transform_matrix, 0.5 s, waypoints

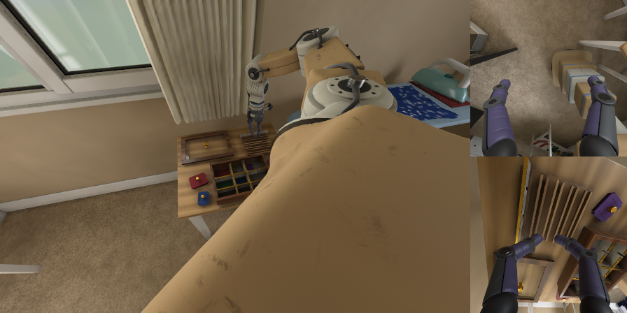R 271 -588 88, -6 5 -100, -84 53 8, 19, tips 0 -18 145, 0 18 146. L 330 290 320, 0 0 -100, 0 -100 0, 126, tips 0 75 146, 0 -74 147. Base. Head -58 54. Camera 56 -64 654, 31 -50 -81, -85 -53 0
right matrix: -0.533 -0.844 -0.061 0.271 -0.846 0.531 0.048 -0.588 -0.008 0.077 -0.997 0.088; gripper: 0.019; thumb: 0.000 -0.018 0.145; index: 0.000 0.018 0.146
left matrix: 1.000 0.001 -0.001 0.330 0.001 -1.000 0.000 0.290 -0.001 0.000 -1.000 0.320; gripper: 0.126; thumb: 0.000 0.075 0.146; index: 0.000 -0.074 0.147
base: 0.000 0.000 0.000
head: -1.012 0.937

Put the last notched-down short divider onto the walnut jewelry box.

right matrix: -0.718 -0.695 -0.050 0.296 -0.696 0.716 0.046 -0.651 0.004 0.068 -0.998 0.059; thumb: 0.000 -0.018 0.146; index: 0.000 0.018 0.147
left matrix: 1.000 0.001 -0.001 0.330 0.001 -1.000 0.000 0.289 -0.001 0.000 -1.000 0.320
head: -1.011 0.937
